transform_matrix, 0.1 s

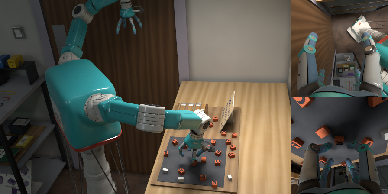R 335 -447 59, -11 26 -96, -91 37 20, 51, tips 0 -32 123, 33 0 123, 0 32 123, -32 0 123. L 419 301 419, 0 0 -100, 0 -100 0, 126, tips 0 73 123, 73 0 123, 0 -73 123, -73 0 123. Base. Camera -295 -1533 1092, 33 80 -50, 89 -44 -11
right matrix: -0.409 -0.906 -0.105 0.335 -0.891 0.372 0.260 -0.447 -0.197 0.200 -0.960 0.059; gripper: 0.051; thumb: 0.000 -0.032 0.123; index: 0.033 0.000 0.123; middle: 0.000 0.032 0.123; ring: -0.032 0.000 0.123
left matrix: 1.000 0.001 -0.001 0.419 0.001 -1.000 -0.001 0.301 -0.001 0.001 -1.000 0.419; gripper: 0.126; thumb: 0.000 0.073 0.123; index: 0.073 0.000 0.123; middle: 0.000 -0.073 0.123; ring: -0.073 0.000 0.123
base: 0.000 0.000 0.000

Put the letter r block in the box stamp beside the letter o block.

right matrix: -0.417 -0.903 -0.104 0.336 -0.887 0.380 0.261 -0.447 -0.197 0.201 -0.960 0.052; thumb: 0.000 -0.033 0.123
